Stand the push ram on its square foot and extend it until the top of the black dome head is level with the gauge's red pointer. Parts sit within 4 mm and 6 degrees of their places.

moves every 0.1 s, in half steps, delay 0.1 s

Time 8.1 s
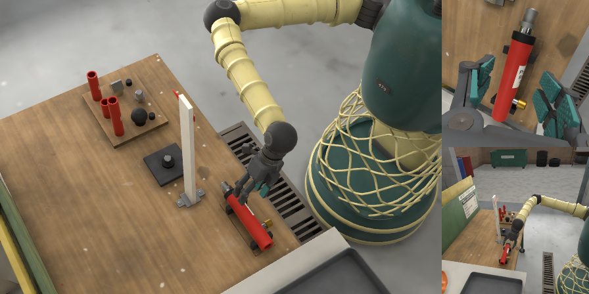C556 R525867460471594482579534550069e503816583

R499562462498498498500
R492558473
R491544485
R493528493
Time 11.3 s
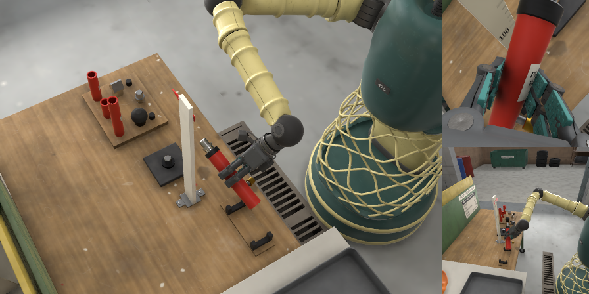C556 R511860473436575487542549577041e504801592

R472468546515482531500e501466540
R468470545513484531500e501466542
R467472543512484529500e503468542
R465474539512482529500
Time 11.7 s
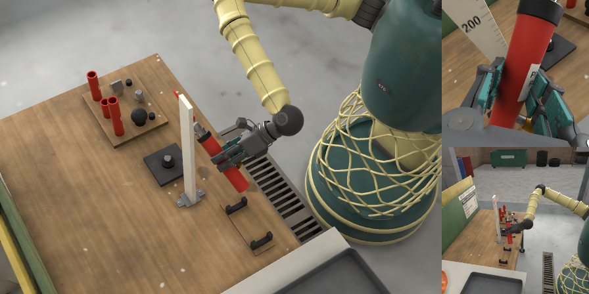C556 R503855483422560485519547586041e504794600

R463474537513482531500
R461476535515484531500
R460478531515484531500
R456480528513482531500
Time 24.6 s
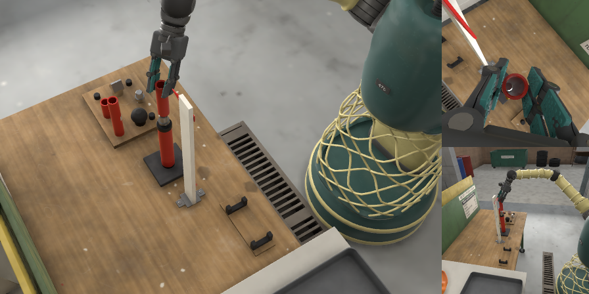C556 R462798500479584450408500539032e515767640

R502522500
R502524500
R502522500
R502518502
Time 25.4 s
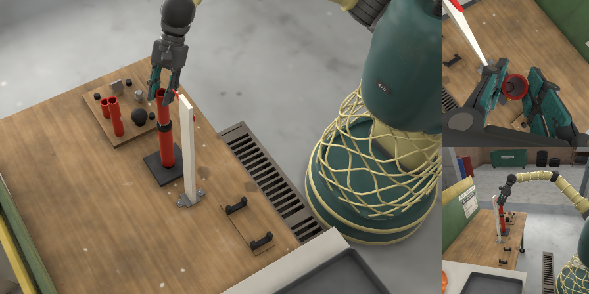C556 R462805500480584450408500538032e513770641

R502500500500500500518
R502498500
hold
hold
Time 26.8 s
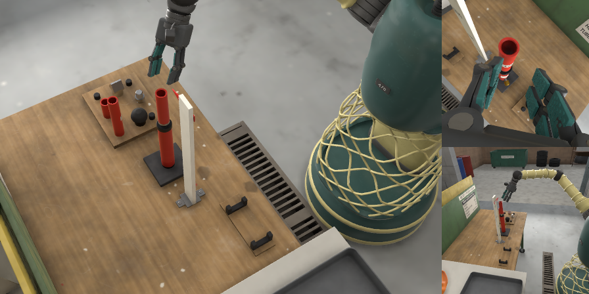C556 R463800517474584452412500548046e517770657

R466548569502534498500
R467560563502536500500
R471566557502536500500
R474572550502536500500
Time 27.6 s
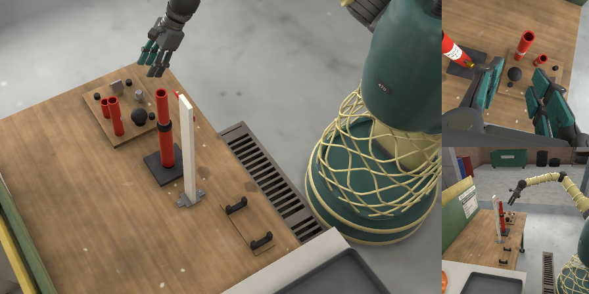C556 R450827545455584472449501586045e519778673

R481584540502536500500
R479584542502534500500
R479584540500534500500e488524495
R481582538500534500500e487522493
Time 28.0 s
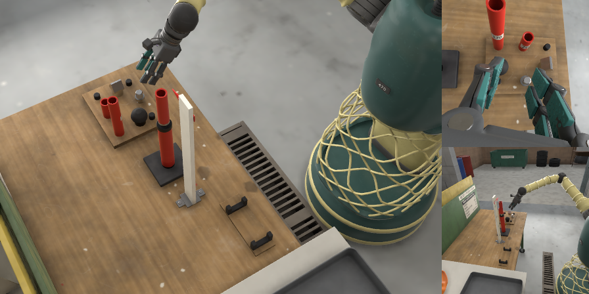C556 R445846554449585485473500596045e518781673

R483574536502530500500e487520491
R488556527502524502500
R492540519500518500500
R497520510
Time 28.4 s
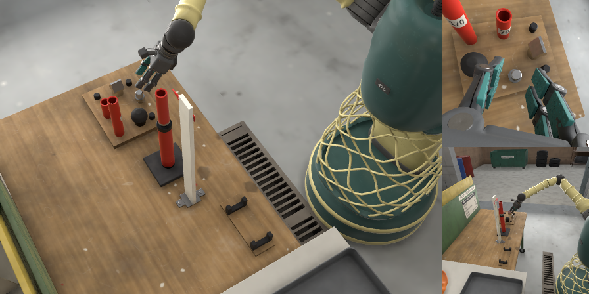C556 R441862561447585498496500600045e515786671

hold
hold
hold
hold
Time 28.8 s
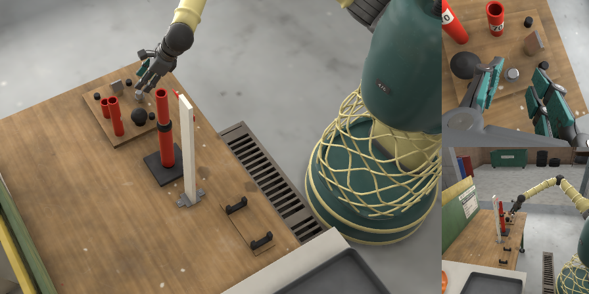C556 R440865563447585499499500600045e515786671

hold
R492514497
R482530495502500502500
R476542496
R474542498
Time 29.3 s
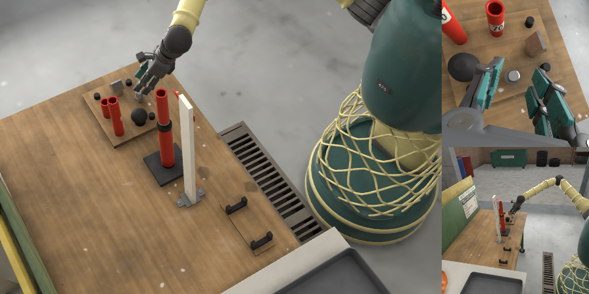C556 R438868562447585500499500600045e514787669

R478536500
R484526501
R492512501
hold
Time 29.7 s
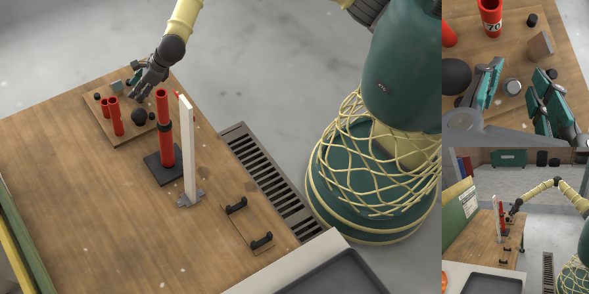C556 R433876562447585500499499600045e511789666

hold
R502498498500500500460
R502500498500500500460
R502500500500500500460
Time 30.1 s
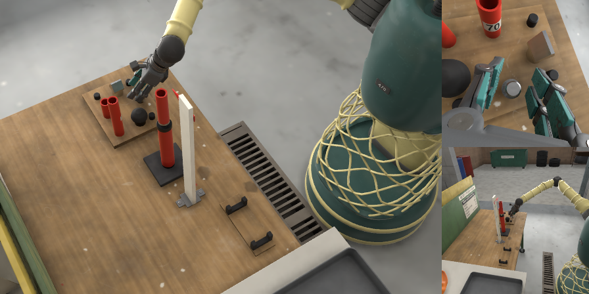C556 R433876562447585500499499600042e511790666

R502498500500500500478
hold
hold
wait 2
R502476500
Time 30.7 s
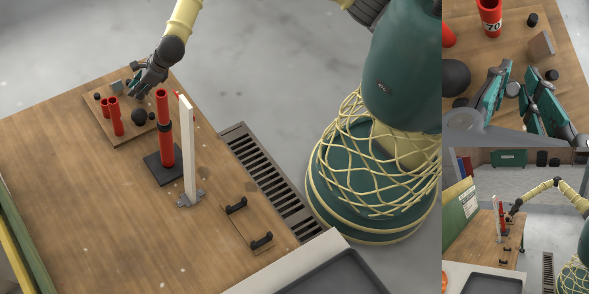C556 R433877562447585500499500600023e511790666

R502448498
R509422489500496500500
R520408478500490500500
R529402465500484500500
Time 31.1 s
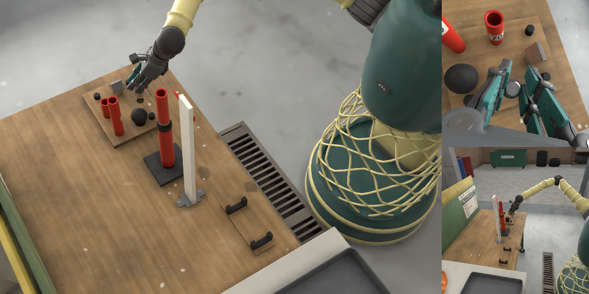C556 R434865561447585499497500600023e513787667

R537404457500480500500
R538408453500478500500
R540406449500476500500
R542408448500474500500
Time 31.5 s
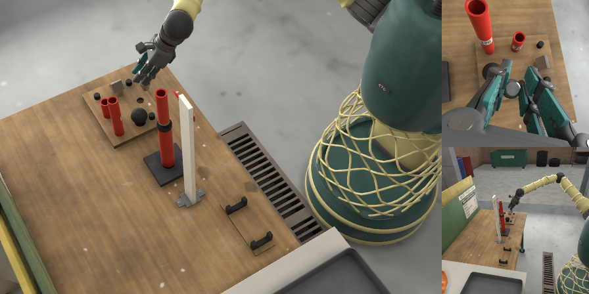C556 R442844551448585490481500598023e516779667

R542410448500474500500
R542410448500476500500
R544412448500476500500e507476485
R546412446500476500500
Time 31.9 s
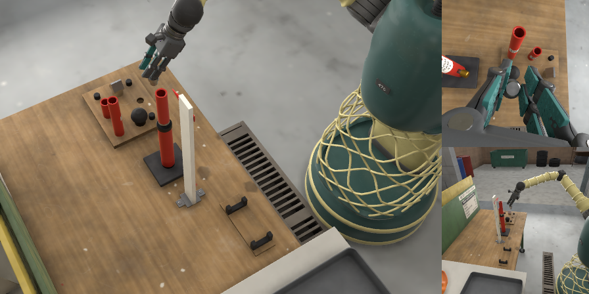C556 R451825540451585481463500593023e519772665

R546414446500476500500
R546414444500474500500
R548414444498474500500
R549416442498476500500
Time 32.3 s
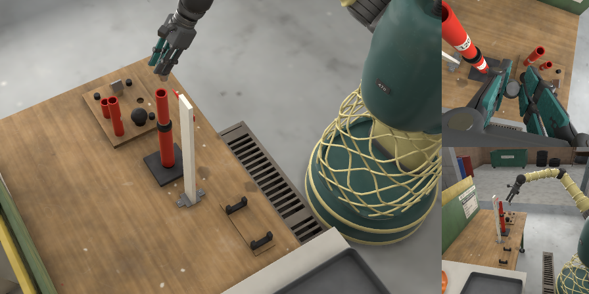C556 R461806528455585472446500584023e521766660

R547418442500476500500
R548422444500476500500
R546428448500478500500
R535444459498482500500
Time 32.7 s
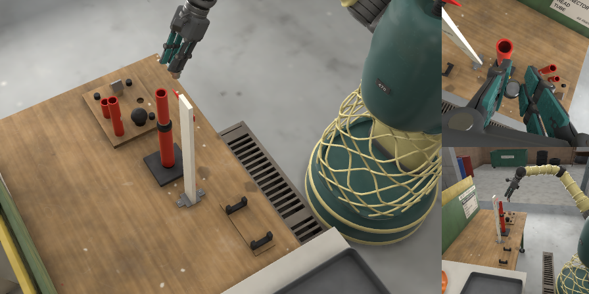C556 R471789516462585464432500573023e523759652

R524460470498488500500
R511480485
R504492496500498500500
R502498500
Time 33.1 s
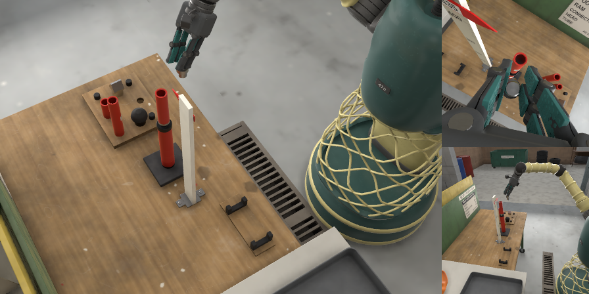C556 R475782510464585461427500568023e524756647

hold
R500498498
R489498489
R474498478
R461500467502500500500
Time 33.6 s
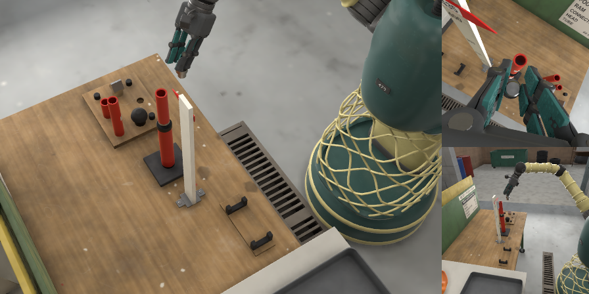C556 R474781510464585461426500568023e523756646

R455502462
R459504461
R465508469500502500500
R476512480
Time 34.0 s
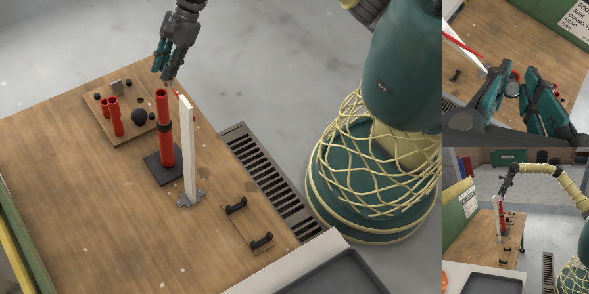C556 R465782502465586462426500567023e521756636

R489514489
R498516496
R502520500
R502524500
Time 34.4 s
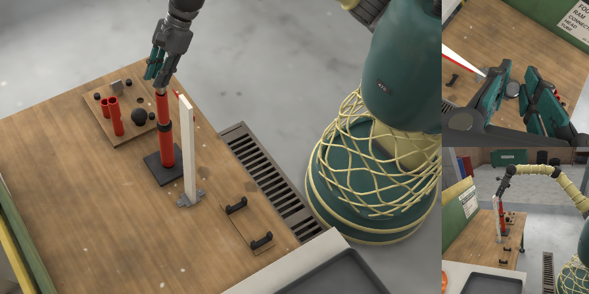C556 R461786499465586462427500568023e520758633

R500524500
R502522500
R502518502
R502508502
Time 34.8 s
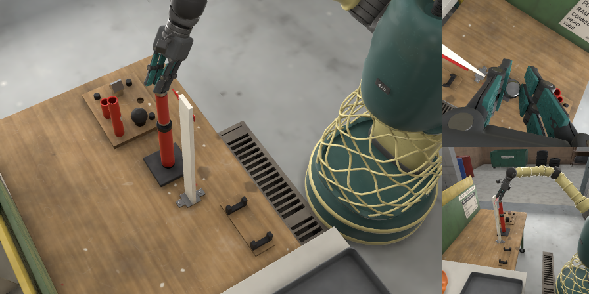C556 R461791499465585462427500568023e519759634

R502506500
hold
hold
R500502500500500500514
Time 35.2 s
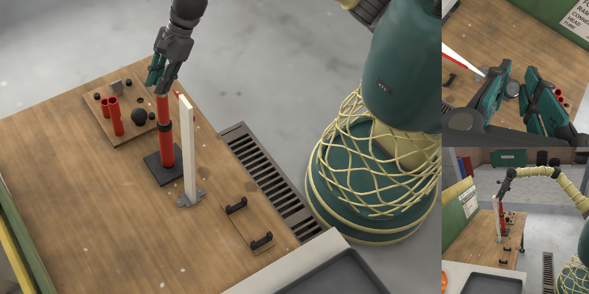C556 R462792499464585462427500568023e519759634

R502498500
hold
hold
hold
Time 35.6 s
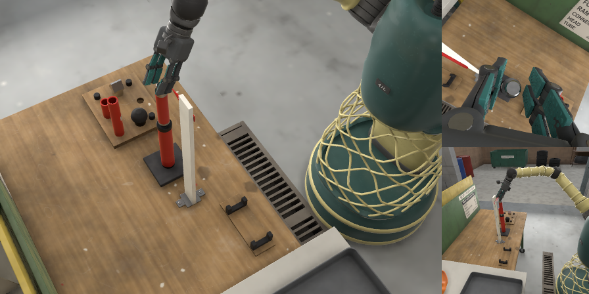C556 R462792499464585462427500568037e519759634

hold
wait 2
R515486513
R527476532500500500513
R527480560500502500500
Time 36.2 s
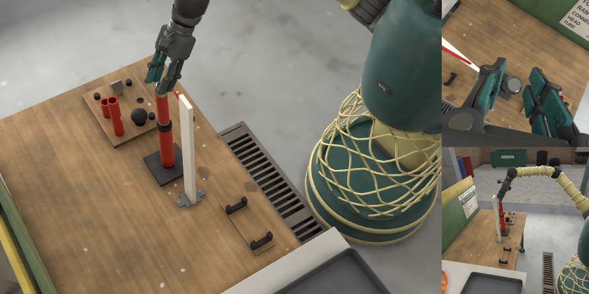C556 R464790501464585462427500568037e519759635

R516500579500506500531
R491530583500510500500
R472558579500510500513
R465580565500510500500e489546557
